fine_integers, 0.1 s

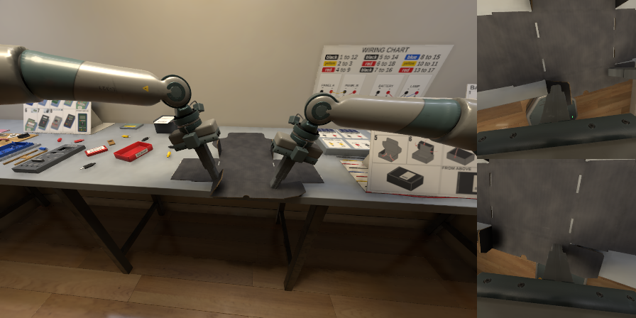R 544 -118 17, 2 32 -95, -4 -95 -32, 0. L 551 78 51, -1 -30 -95, -4 -95 30, 0. Base. Head 0 32. Camera 143 0 364, 85 0 -53, 0 -100 0
54401,-11841,1658,-28201,597,-137,0,55108,7770,5052,28326,-632,-94,0,0,0,0,5,5573

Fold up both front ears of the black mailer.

54415,-11948,1261,-28238,593,-112,0,54914,3944,2860,28291,-662,-70,0,-3,4,4,8,5574
